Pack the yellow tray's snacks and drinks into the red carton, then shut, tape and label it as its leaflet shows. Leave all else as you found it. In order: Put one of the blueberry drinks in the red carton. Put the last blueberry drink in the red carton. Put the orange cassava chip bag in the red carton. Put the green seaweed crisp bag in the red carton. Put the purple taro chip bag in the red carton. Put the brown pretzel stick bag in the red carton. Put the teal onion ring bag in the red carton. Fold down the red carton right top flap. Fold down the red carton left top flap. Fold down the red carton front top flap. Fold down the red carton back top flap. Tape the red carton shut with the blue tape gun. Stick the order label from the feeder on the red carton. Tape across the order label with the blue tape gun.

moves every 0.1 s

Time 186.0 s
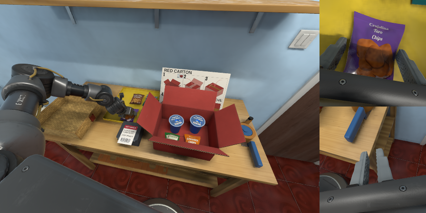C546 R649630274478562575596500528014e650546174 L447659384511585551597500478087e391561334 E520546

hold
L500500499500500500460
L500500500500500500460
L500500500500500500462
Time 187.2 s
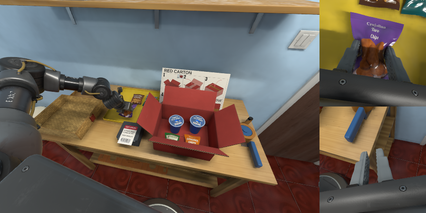C546 R649630274478562575596500528014e650546174 L448646384512585551597500477045e389555334 E520546

L500475500
L500490500
hold
hold
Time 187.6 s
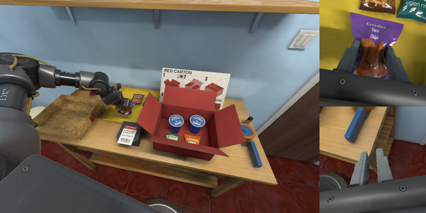C546 R649630274478562575596500528014e650546174 L448642384511585551597500478045e388551333 E520546

hold
L500500500
hold
hold
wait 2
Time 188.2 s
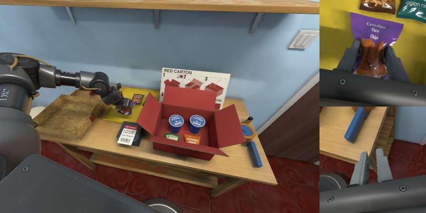C546 R649630274478562575596500528014e650546174 L448642384511585551597500478045e388551333 E520546

hold
hold
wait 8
L503478498499500500500
L506457496
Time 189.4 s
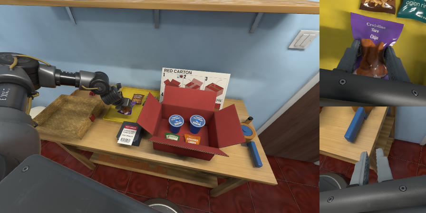C546 R649630274478562575596500528014e650546174 L448640384511586550597500477045e388549333 E520546

L508444495499500500500
L508445493498500500500e503466497
L511444493498500501500
L514448492498500501500
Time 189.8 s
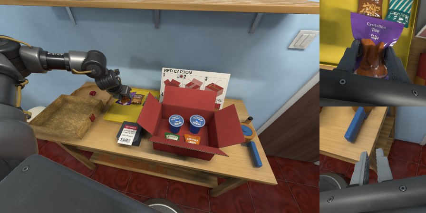C546 R649630274478562575596500528014e650546174 L451617382512586549597500477045e388536332 E520546

L521453488497500501500
L529458484496500501500
L537465479495500502500e538466509
L543473476494500502500e545462508
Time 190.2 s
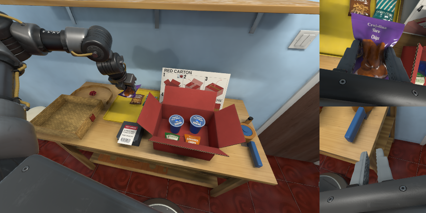C546 R649630274478562575596500528014e650546174 L462600376511589545597500477045e398524333 E520546

L546480475494500502500e550461505
L548486474494500502500e551468505
L548490474494500501500e551478505
L548493473494500501500e552478501
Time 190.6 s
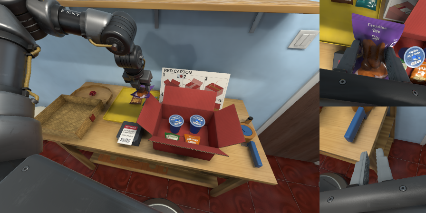C546 R649630274478562575596500528014e650546174 L482593365509592537597500477045e418511336 E520546

L548496474494500501500e554478497
L549498473495500501500e554484497
L549501473495500501500e551492498
L548503473494501501500e551498498
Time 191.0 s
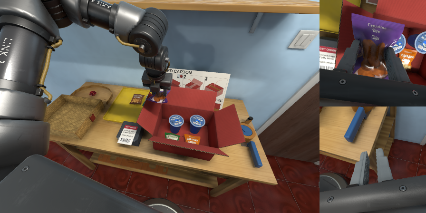C546 R649630274478562575596500528014e650546174 L501593354507595531597500477045e440504335 E520546

L548506474494501501500e550501496
L548508474494500501500
L547512474495500501500
L546515474495500501500
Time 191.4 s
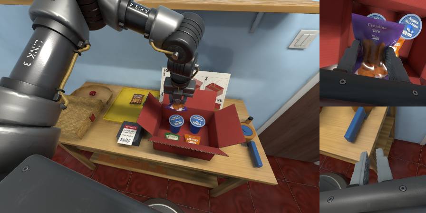C546 R649630274478562575596500528014e650546174 L521596343505597523597500477045e461506332 E520546

L543522475495500501500
L540529477496500500500
L533537481497500500500
L526544485497501500500
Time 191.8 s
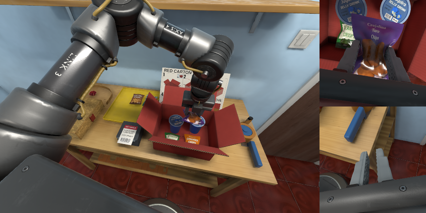C546 R649630274478562575596500528014e650546174 L537607334503599517597500477045e479515331 E520546

L517550489
L509554493
L505554495
L503554496
